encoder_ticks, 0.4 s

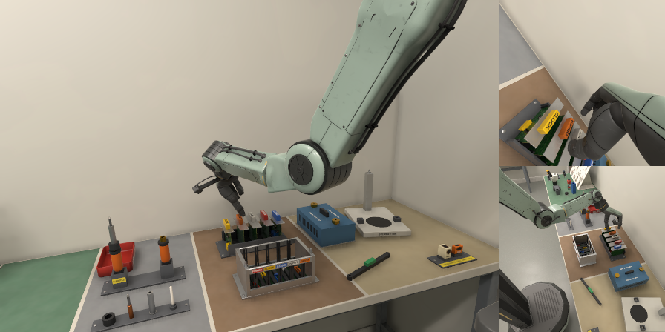R joints -17 24 67 -38 -64 23, 715 61 943, -2 -42 -91, 99 -11 3, 38, tips 19 17 149, 20 95 150, 8 52 90, -13 48 80. Torso joints 832. Base. Camera -195 389 1340, 89 -37 -26, -39 -92 -5
1859,2316,2812,1620,1316,2312,38,19,17,149,20,95,150,8,52,90,-13,48,80,832,0,0,2048

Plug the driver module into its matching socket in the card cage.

1858,2323,2740,1598,1366,2358,32,19,23,149,19,90,150,8,53,90,-13,48,80,832,0,0,2048
